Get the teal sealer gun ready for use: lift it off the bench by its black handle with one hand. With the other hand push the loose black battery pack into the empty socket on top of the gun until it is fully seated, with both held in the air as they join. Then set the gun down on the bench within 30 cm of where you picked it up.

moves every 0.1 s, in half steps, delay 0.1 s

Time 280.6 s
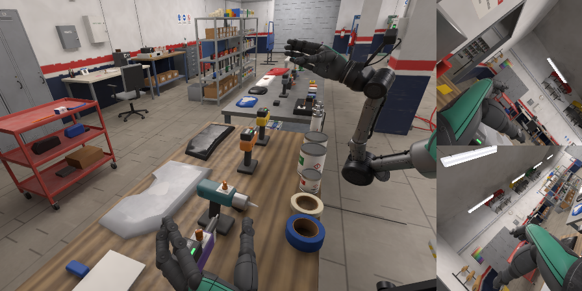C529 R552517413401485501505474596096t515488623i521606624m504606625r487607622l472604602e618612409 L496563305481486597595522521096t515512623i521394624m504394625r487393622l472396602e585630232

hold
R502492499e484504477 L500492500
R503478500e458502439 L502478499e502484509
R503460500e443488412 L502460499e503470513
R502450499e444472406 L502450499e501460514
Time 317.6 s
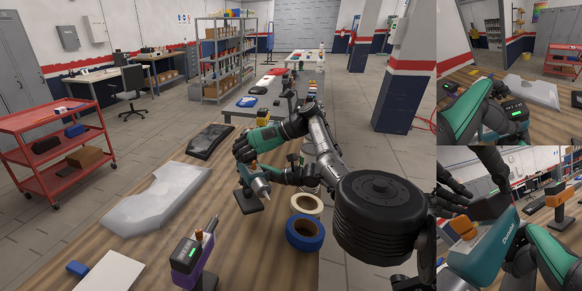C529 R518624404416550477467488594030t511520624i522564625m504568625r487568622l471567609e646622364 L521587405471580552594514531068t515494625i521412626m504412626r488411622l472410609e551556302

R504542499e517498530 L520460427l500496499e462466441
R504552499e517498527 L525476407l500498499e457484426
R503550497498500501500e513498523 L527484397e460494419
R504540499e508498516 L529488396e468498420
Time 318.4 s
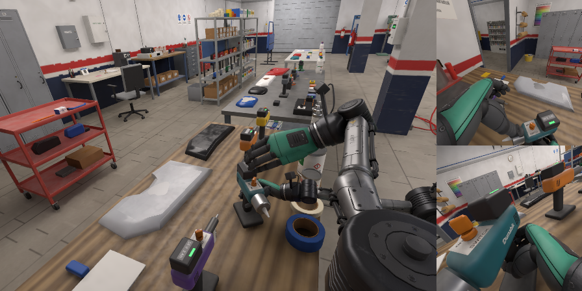C529 R519640404416549477467489594030t511520624i522564625m504568625r487568622l471567609e650622371 L529577373470580552594515531086t515504625i521403626m504404626r487403622l473404606e538549276

Re502498512
R502504499
hold
hold
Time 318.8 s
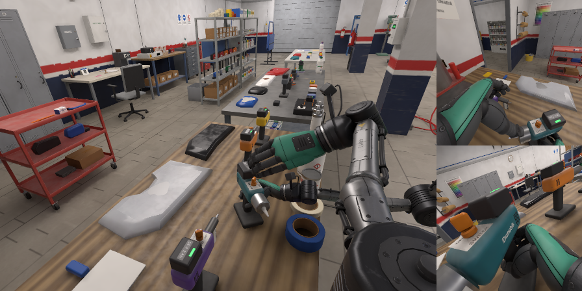C529 R519641404416549477467488594030t512520624i522564625m504568625r488568621l471566609e650621373 L530576369470580552594515531086t515504625i521403626m504404626r487403622l473404606e538549273

hold
hold
L498500501
hold
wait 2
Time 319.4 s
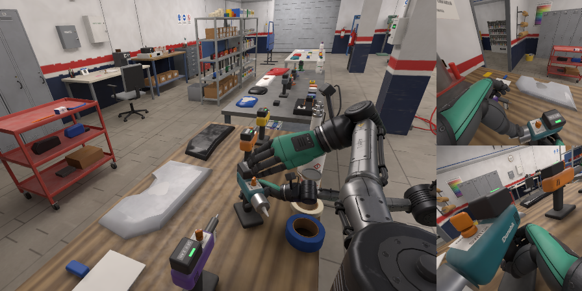C529 R519641404416549477467488594030t513520624i522564625m504568625r488568621l471566609e650621373 L530577369470580552594515531086t515504625i521403626m504404626r487403622l473404606e538550273

R502496499
hold
hold
R502496499500500500500
R502494499t503535488l500497500
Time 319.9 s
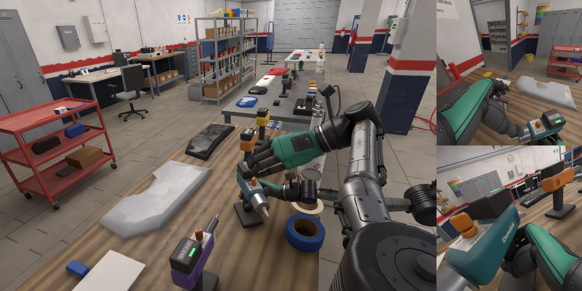C529 R519641404416549477467489594030t512520624i522564625m504568625r488568622l471566609e651621373 L530577369470580552594514531086t515504625i521403626m504404626r487403622l473404606e538550273

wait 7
Rt503534489m501491497l501496499
R502498499t501517497i499493498m500496499r500498500l500498500
Rt500499500i500501500m499500500r500501500l500501500
Rm500501500
Rt500499500i500501500m500502500r500502500l500502500
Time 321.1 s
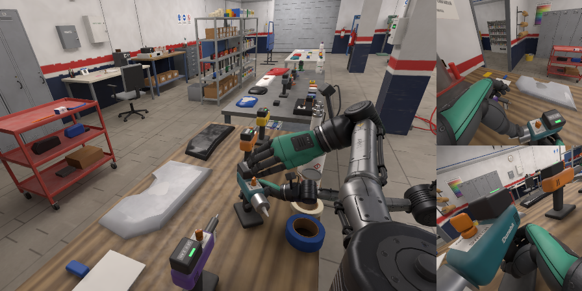C529 R519641404416549477467488594033t512519625i522565625m503569625r487568622l471567610e651621373 L530577369470580552594515531086t515504625i521403626m504404626r487403622l473404606e538549273

Rt500499500i500502500m500502500r500502500l500503500
Rt500497500i500503500m500503500r500504500l500504500
Rt502495500i500511500m500508500r500508500l500512500
Rt502492500i500518500m500512500r500512500l500513500
Rt502495500i500519499m500509500l502510499
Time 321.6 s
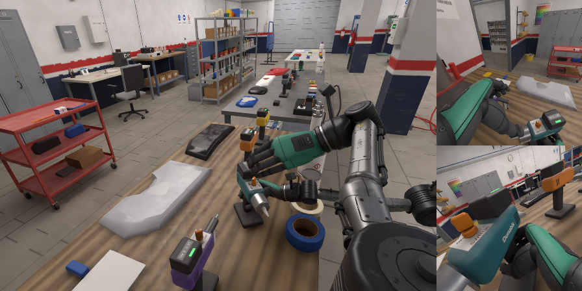C529 R519641404416549476467489594045t513514624i521573625m504575625r487575622l471576610e651622373 L530577369470580552594515531086t515504625i521403626m504404626r487403622l473404606e538550273

Rt502498500i500514499l501506499
Ri500508499
Rl500502500
R504500502t500495500i500507499m500506500r500506500l500506500
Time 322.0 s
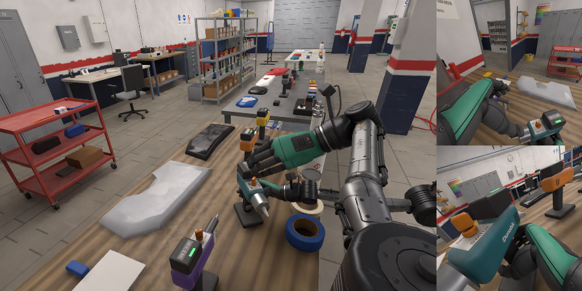C529 R519641404416549477467489594060t515511624i521589625m504582625r487583622l472585609e651622373 L530577369470580552594515531086t515504625i521403626m504404626r487403622l473404606e538550273

R510502502t500489500i500512499m500511500r500511500l501508499e510498510
R522500505t500484500i500514499m500516500r500516500l501510497e523496515
R535494508i500514499l500509496e535496518
R549484512i500501501e548494520
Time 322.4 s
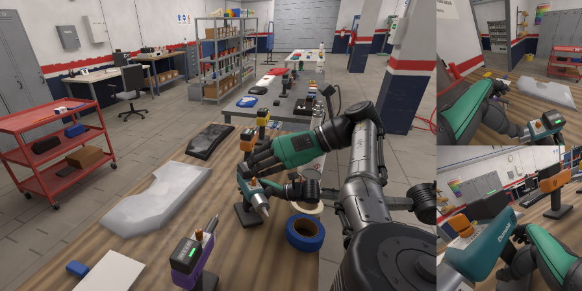C529 R522641405416549477467489594087t515498625i521603624m504596625r487596622l473595607e653621374 L530577369470580552594515531086t515504625i521403626m504404626r487403622l473404606e538549273

R557478515i500494502e557490523
R565468516i500493502e567484525
R572460518i500501499e573476528
R575458521e575472529
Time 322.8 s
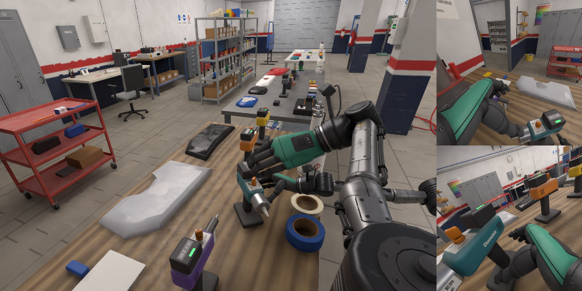C529 R534635408416549477467488594089t515494624i521597627m504599625r487600622l473597606e664619378 L530577369470580552594514531086t515504625i521403626m504404626r487403622l473404606e538550273

R573456520e574466527
R560464516e560470523
R540474511e541476515
R521488506e522488508
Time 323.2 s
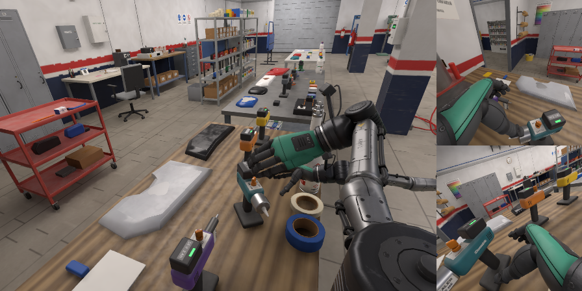C529 R548627412416549477467488594089t515494624i521597627m504599625r487600622l473597606e679613383 L530577369470580552594515531086t515504625i521403626m504404626r487403622l473404606e538549273

R507494502e508494504
hold
hold
hold
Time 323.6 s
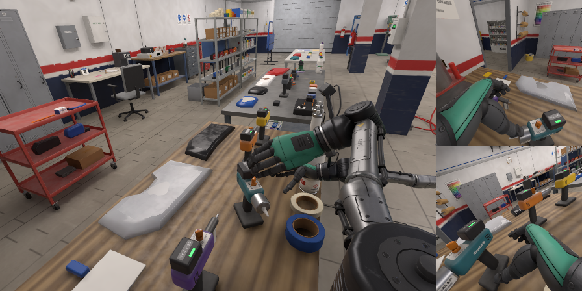C529 R550626413416549477467489594089t515494624i521597627m504599625r487600622l473597606e682611384 L530577369470580552594515531086t515504625i521403626m504404626r487403622l473404606e538549273

hold
hold
hold
hold
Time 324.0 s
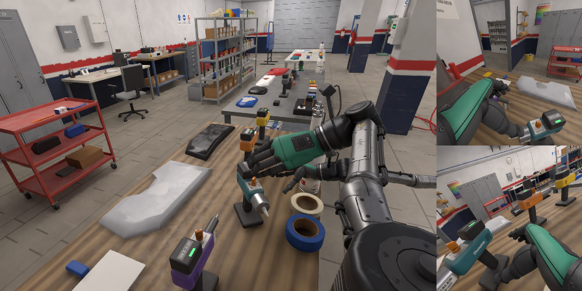C529 R550626413416549477467489594089t515494624i521597627m504599625r487600622l473597606e682611384 L530577369470580552594515531086t515504625i521403626m504404626r487403622l473404606e538550273

hold
hold
hold
hold
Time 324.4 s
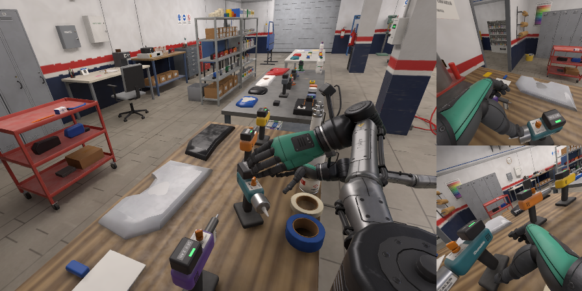C529 R550626413416549477467489594089t515494624i521597627m504599625r487600622l473597606e682611384 L530577369470580552594515531086t515504625i521403626m504404626r487403622l473404606e538550273

done
